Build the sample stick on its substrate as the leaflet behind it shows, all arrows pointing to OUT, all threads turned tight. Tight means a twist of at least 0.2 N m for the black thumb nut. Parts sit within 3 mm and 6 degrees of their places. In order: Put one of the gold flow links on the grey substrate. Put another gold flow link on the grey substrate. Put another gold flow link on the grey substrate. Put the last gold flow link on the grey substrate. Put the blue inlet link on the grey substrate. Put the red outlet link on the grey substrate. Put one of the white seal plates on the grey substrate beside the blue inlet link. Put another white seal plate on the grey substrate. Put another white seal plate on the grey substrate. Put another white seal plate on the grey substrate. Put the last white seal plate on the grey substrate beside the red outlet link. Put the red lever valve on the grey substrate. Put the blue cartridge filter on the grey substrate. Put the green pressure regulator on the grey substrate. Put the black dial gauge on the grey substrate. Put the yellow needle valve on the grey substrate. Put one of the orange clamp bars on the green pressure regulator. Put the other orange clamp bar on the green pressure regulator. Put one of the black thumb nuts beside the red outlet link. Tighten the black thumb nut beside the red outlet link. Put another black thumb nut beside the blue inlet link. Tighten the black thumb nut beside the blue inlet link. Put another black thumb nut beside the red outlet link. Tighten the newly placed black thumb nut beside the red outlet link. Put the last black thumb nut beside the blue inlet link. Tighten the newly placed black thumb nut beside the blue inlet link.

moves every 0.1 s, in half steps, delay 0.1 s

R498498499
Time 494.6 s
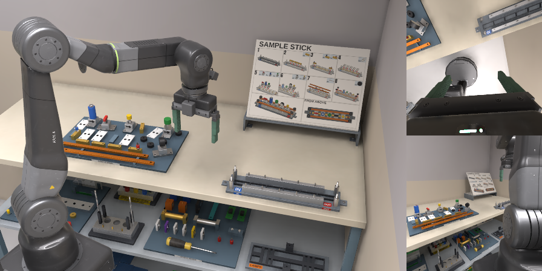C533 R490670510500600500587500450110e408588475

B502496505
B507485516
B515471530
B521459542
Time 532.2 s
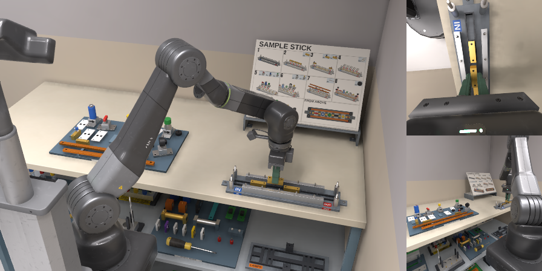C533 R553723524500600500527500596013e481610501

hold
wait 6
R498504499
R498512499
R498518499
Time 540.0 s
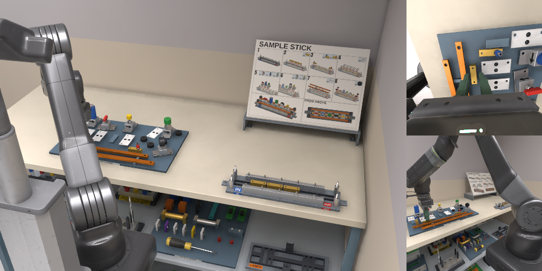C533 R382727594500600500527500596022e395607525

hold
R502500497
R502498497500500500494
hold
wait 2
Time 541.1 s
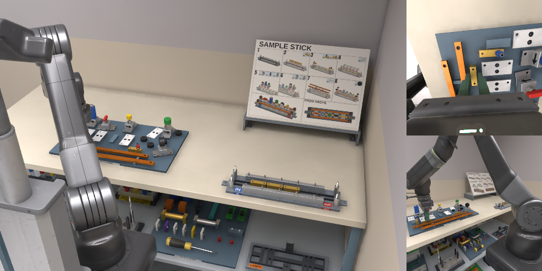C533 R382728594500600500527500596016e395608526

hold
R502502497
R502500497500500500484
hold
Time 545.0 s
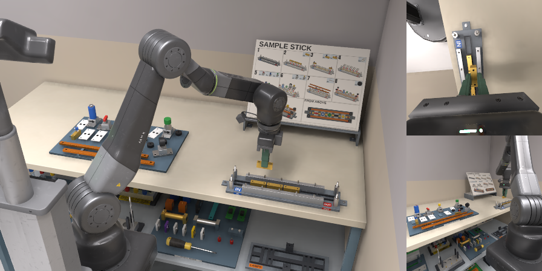C533 R548711529499600500527500596013e472604500

R618514454
R607526457
R592536464
R558538477
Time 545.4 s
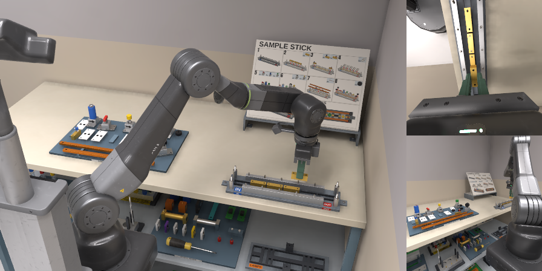C533 R576717518499600500527500596013e494620499

R526534488
R505520496
R500504500
hold
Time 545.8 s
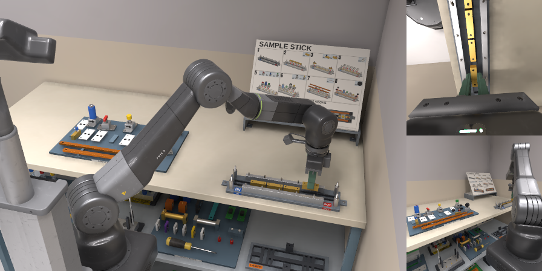C533 R580722517500600500527500596013e497624499

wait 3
R496498500
R493498500
hold
R497496498
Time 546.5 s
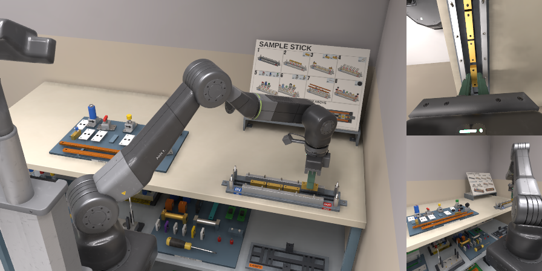C533 R579722517500600500527500596013e497623499

hold
hold
R498506499
R498514499
R497518498
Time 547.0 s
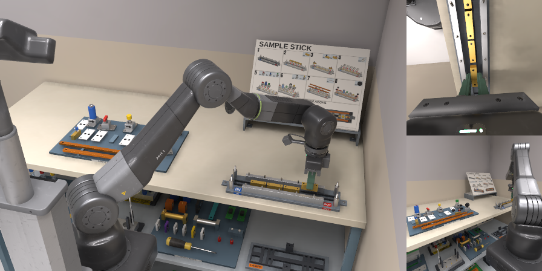C533 R579724517500600500527500596013e498624499

R497518498
R498516499
R498512499
R497508498
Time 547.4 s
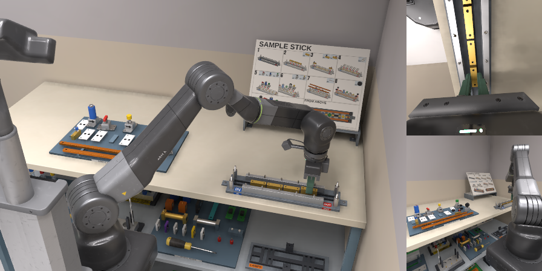C533 R579728517500600500527500596013e499625500

R497504498
R498500499
hold
hold
R498498499500500500510
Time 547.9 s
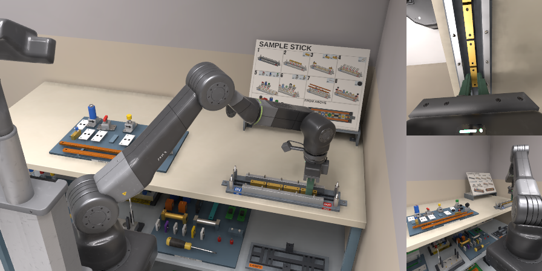C533 R579729517500600500527500596013e499626500

R498498499500500500506
hold
hold
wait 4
R493482500500500500503
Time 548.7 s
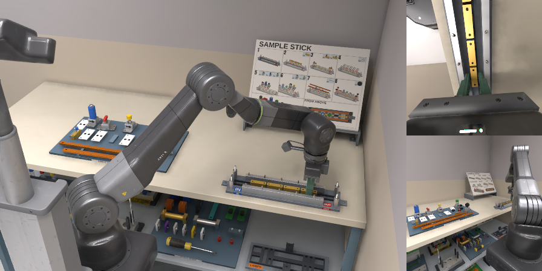C533 R579729517500600500527500596019e499626500

R483462506500502500500
R455448517501510498500
R427444529500516500500
R402452539500520500500
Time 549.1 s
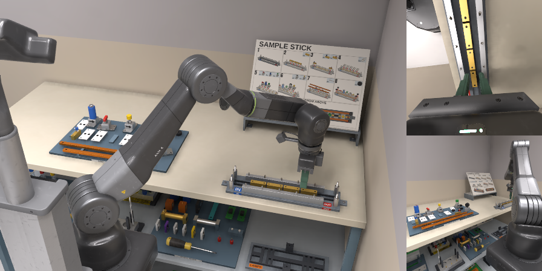C533 R572721520500600500532500595022e494620500

R389466545500524500500
R381476547500526500500
R380484549502526501500
R379488551502526501500
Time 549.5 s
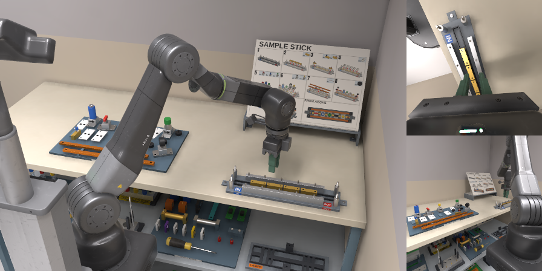C533 R548714530501600500549500587022e477607501

R379490551499526502500
R377492550499526502500
R380494549500526500500
R380492549502526501500
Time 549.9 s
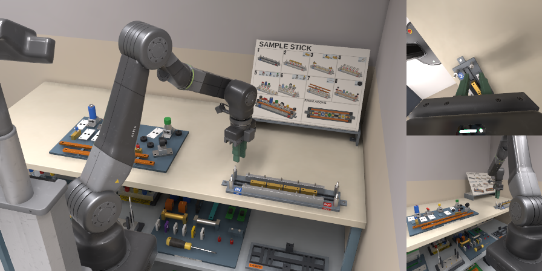C533 R518712543501600500567500574022e456598502

R379492551502528501500
R377492550499528502500
R379492551499526502500
R380492552502526501500
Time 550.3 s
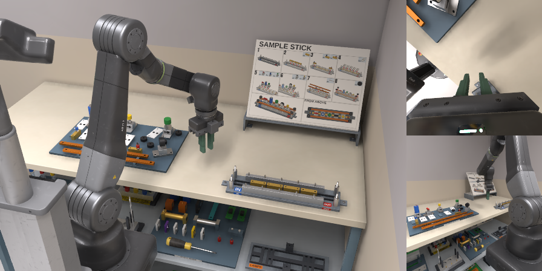C533 R495711553500600499580500560022e446594502

R379494551502526501500
R379494551502526501500
R379492551502526501500
R380492552501526503500
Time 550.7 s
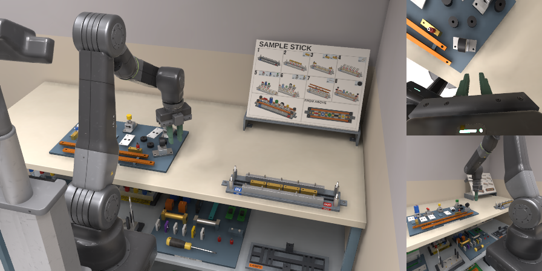C533 R465710566501600500591499541022e431592503

R380494552499526502500
R380494552499526502500
R380492552502526501500
R380492552502526501500
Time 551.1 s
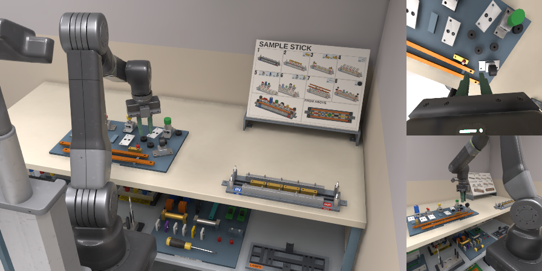C533 R442709576501600499597499524022e424593505

R380494552501526503500
R379494554501528503500
R379494554502528501500
R380494552502526501500
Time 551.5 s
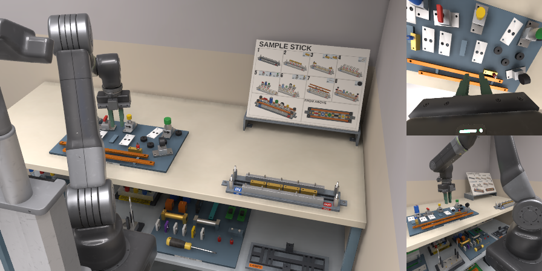C533 R411707589501600500600499501022e411596513

R380496552499526502500
R380504552499526502500
R383514551502526501500
R396526545502522501500
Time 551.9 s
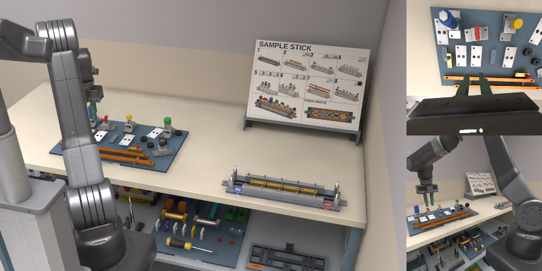C533 R385708601501600500598499481022e399604522

R415536537502518501500
R446540524501512503500
R476536509501506503500
R495520501
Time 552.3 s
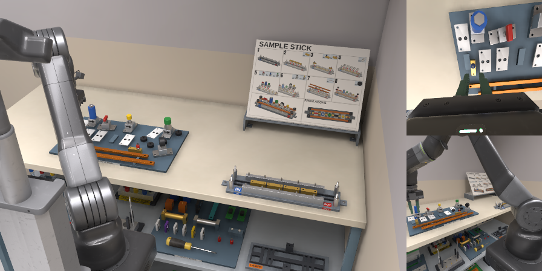C533 R372716607500600499596500472022e392610528

hold
hold
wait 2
R504498498
R505498499
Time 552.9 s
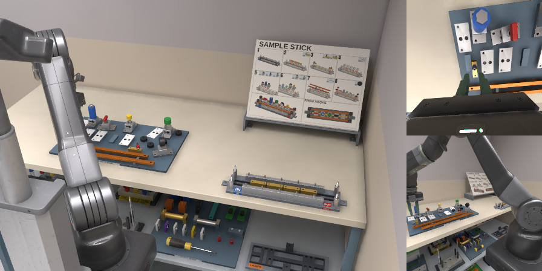C533 R372718607500600500596500471022e391611529

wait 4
R502498497
hold
hold
hold
R501510498
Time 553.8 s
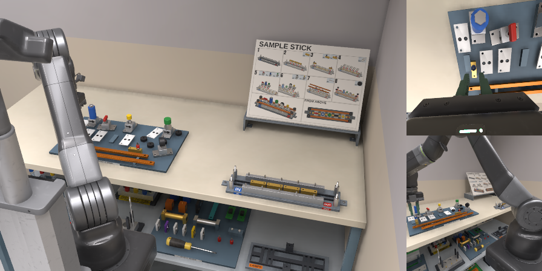C533 R372718607500600500596500471022e391611529

R501520498
R501530498
R501534498
R502530497
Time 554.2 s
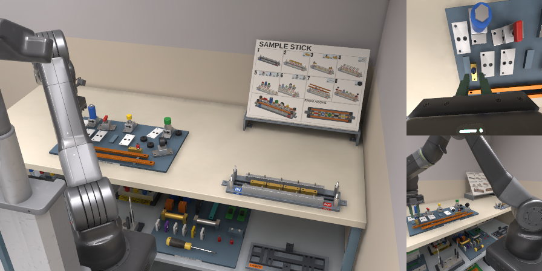C533 R372723607500600500596500471022e390613531

R502524497
R502516497
R501510498
R501506498
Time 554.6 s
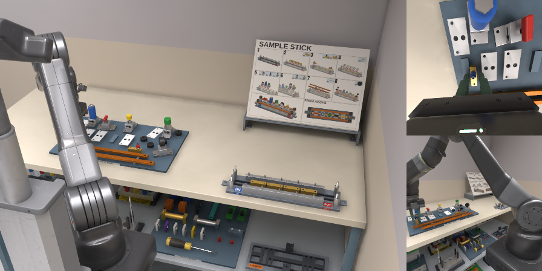C533 R372728607500600500596500471022e389616533

hold
hold
R499498497500500500478
hold
R501498498
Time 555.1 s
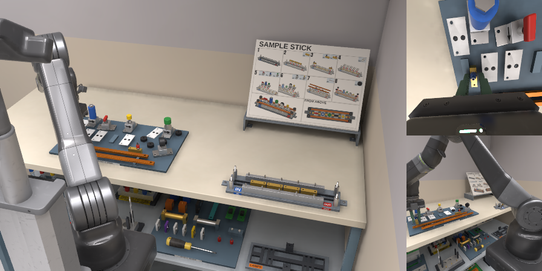C533 R372729607500600500596500471022e389616534

hold
hold
hold
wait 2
R502478497
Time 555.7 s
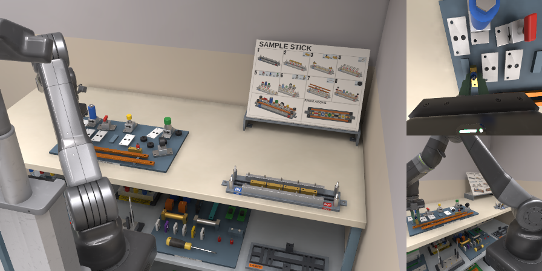C533 R372729607500600500596500471013e389616534

R505458496
R523438488500494500500
R548428475500486500500
R579434461500478500500
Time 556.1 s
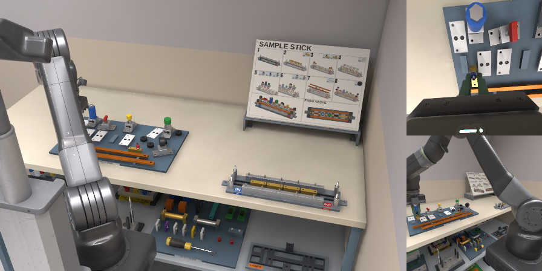C533 R377717604500600500597500476013e394609527

R604450448500470500500
R616466443500466500500
R619476441501466498500
R622484440501466498500
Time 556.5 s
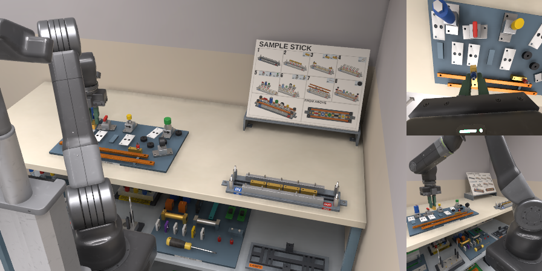C533 R401709593500600500600500501013e407598516

R622490440498464499500
R622492440498464499500
R622492440501464498500
R622492440501464498500
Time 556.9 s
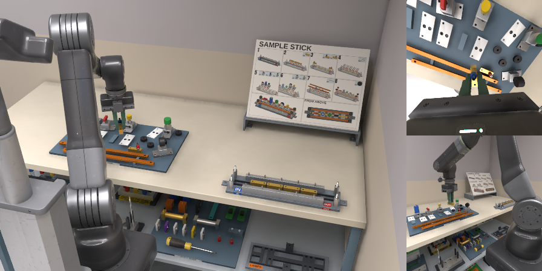C533 R428707580499600500596500528013e418593506

R622492440498464499500
R622494440498466499500
R624494441499466497500
R624492441501464498500
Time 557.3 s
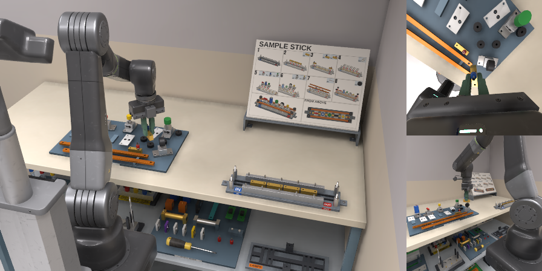C533 R455706567499600500585500552013e427591499

R622492440501464498500
R622494440499464497500
R621494442498464499500
R623494443498464499500
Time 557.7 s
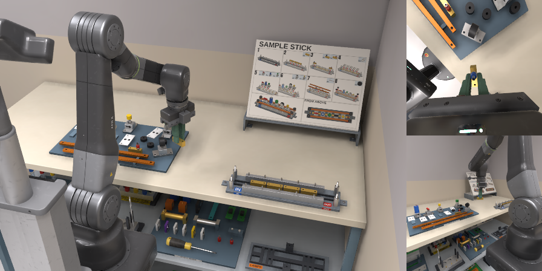C533 R481704553499600500568500574013e436590495

R624496441499464497500
R622500440499464497500
R621506442499466497500
R617520444500466500500
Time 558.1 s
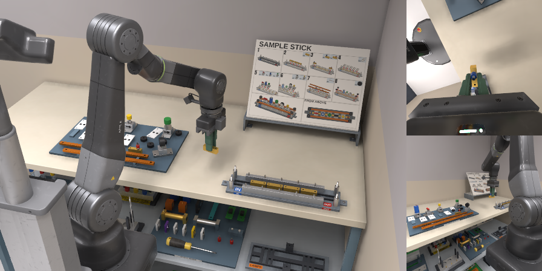C533 R508705540500600500545500589013e448593495

R610536449500468500500
R584554462499476497500
R551564477499486497500
R522560490
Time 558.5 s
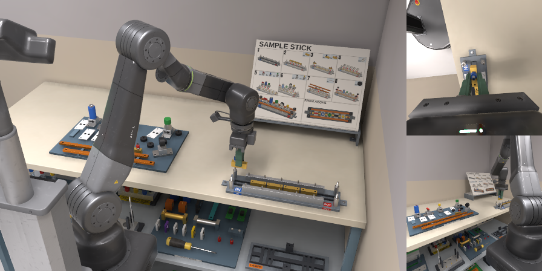C533 R526714532500600500529500596013e459597498

R505546496500498500500
R498524499
hold
hold
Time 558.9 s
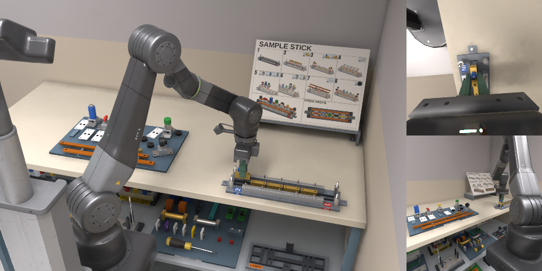C533 R527722532500600500528500596013e466601502

R497498498
hold
R498502499
R498508499
R498516499
R498520499
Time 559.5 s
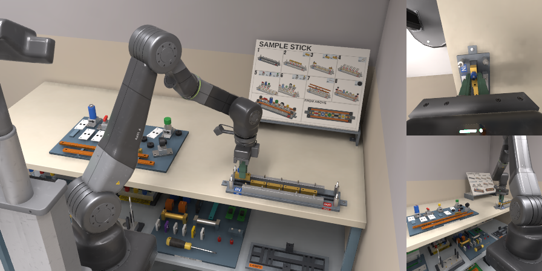C533 R527723531499600500528500596013e466602502

R498520499
R498516499
R498512499
R498512499
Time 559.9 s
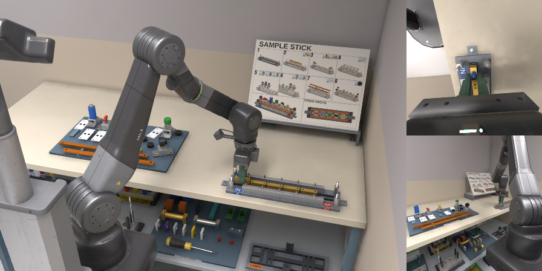C533 R527728532500600500527500596013e469604504

hold
hold
R499500497501500498510
R499500497501500498506
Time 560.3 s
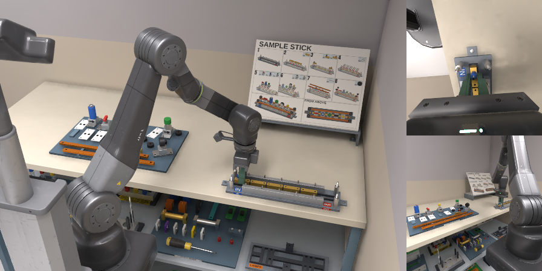C533 R527729532499600500528500596013e469604504

hold
hold
R498498499
hold
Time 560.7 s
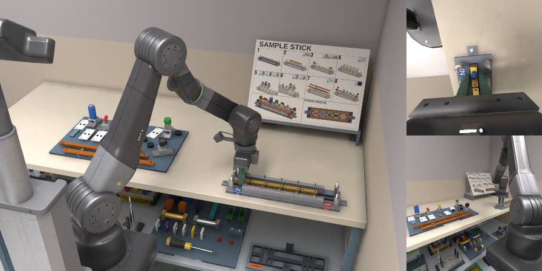C533 R527729531500600500528500596019e469604504

hold
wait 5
R495498501
R493498500
hold
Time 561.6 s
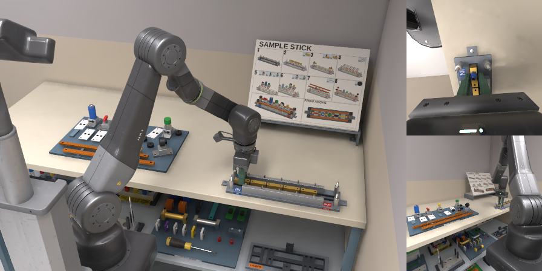C533 R527729532500600500528500596019e469604504

hold
R498482499
R496462500
R486446503
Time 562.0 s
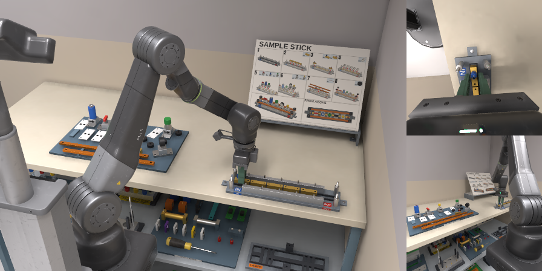C533 R527725532500600500528500596019e467602503

R475438511500500500503
R452440522
R427450533
R411462540
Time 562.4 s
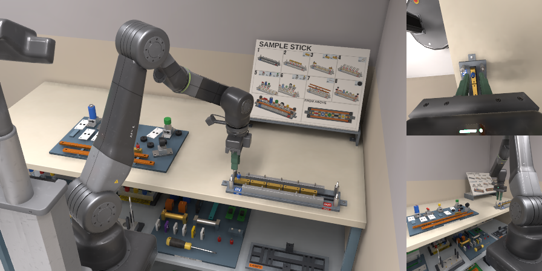C533 R517713537500600500528500596022e455596499

R407474542
R406484544
R405490546
R405494546
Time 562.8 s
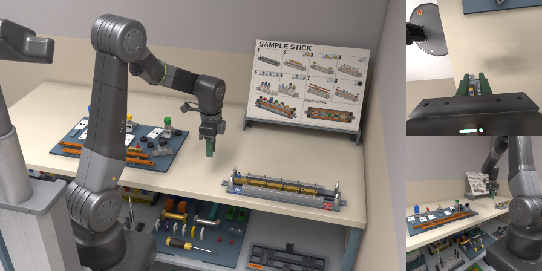C533 R496709547500600500528500596022e443592497

R405496546
R405496546
R403498545
R405498546
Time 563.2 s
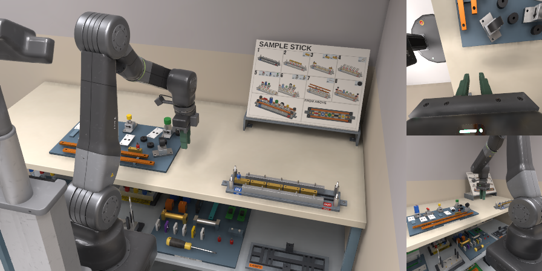C533 R475708557500600500528500596022e434591498

R405498546
R405500546
R406502544
R406506544
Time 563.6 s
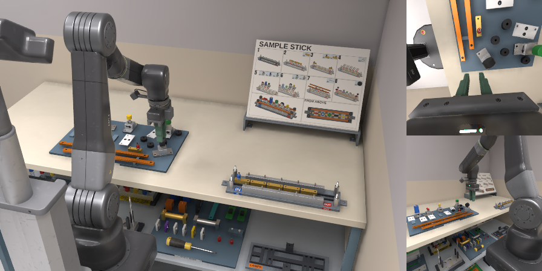C533 R454709568500600500528500596022e427591501

R408512545
R413522544
R422530537
R448534525
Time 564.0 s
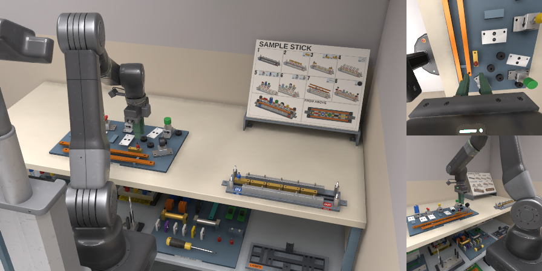C533 R435713577500600500528500596022e420594508

R475532511
R492518502
hold
R501498498500500500500
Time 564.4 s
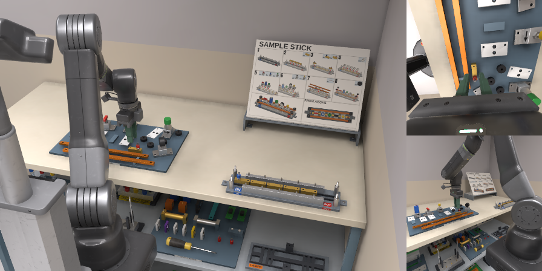C533 R431718579500600500528500596022e419596512

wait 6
R501500498
R504504500
R504520500
R501534498
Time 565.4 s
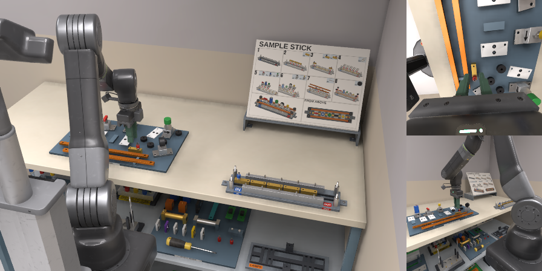C533 R432718579500600500528500596022e419596513

R499536497
R499530497
R501520498
R501514498
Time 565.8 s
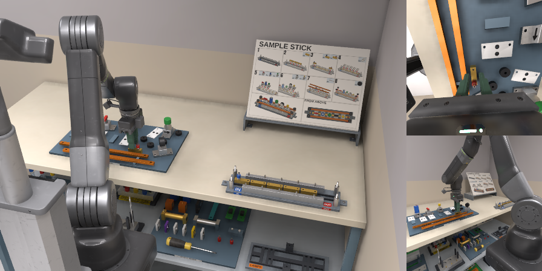C533 R432726579500600500528500596022e419599519

hold
R499502497
R499500497500500500494
hold
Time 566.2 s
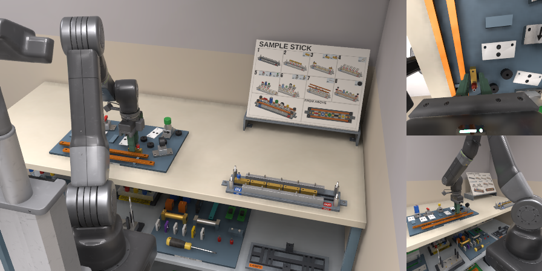C533 R432728579500600500528500596022e419600520

hold
hold
hold
R501502498
R501504498
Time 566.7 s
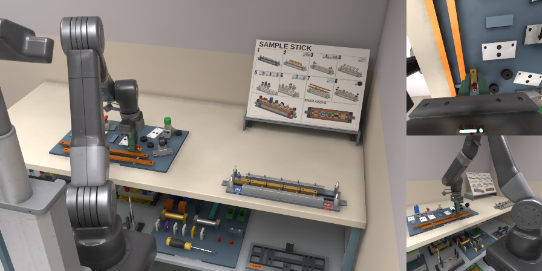C533 R432728579500600500528500596016e419600520

R501504498
R501504498
hold
hold
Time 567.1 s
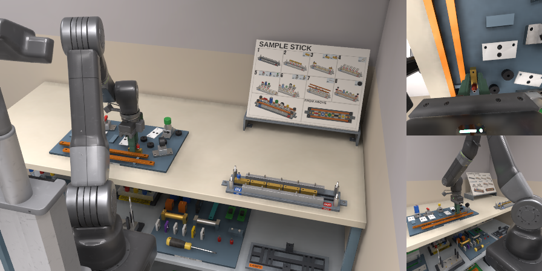C533 R432729579500600500528500596016e419600520

R500498500500500500484
hold
hold
hold
